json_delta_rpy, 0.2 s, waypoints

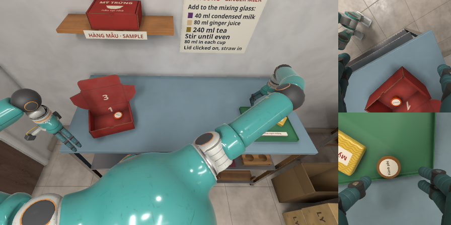R 270 -780 87, 1 0 -100, 48 88 1, 71, tips 0 -44 146, 12 43 147, -12 44 147. L 394 231 205, -1 0 -100, 84 54 -1, 126, tips 0 75 146, 12 -74 146, -12 -74 147. Base. Camera -79 -18 833, 54 -26 -80, -41 -91 2

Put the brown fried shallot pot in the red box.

{"right": {"position": {"x": -3.0, "y": -8.3, "z": -0.5}, "rotation": {"roll": -0.5, "pitch": 0.1, "yaw": -0.5}, "grip": 0.57, "thumb": {"thumb_x": 0.0, "thumb_y": -0.2, "thumb_z": 0.0}, "index": {"index_x": 0.0, "index_y": 0.4, "index_z": 0.0}, "middle": {"middle_x": 0.0, "middle_y": 0.4, "middle_z": 0.0}}, "left": {"position": {"x": 0.0, "y": 0.3, "z": 0.0}, "thumb": {"thumb_x": 0.0, "thumb_y": -0.1, "thumb_z": 0.1}, "index": {"index_x": 0.0, "index_y": -0.1, "index_z": -0.1}, "middle": {"middle_x": 0.0, "middle_y": 0.4, "middle_z": -0.5}}}
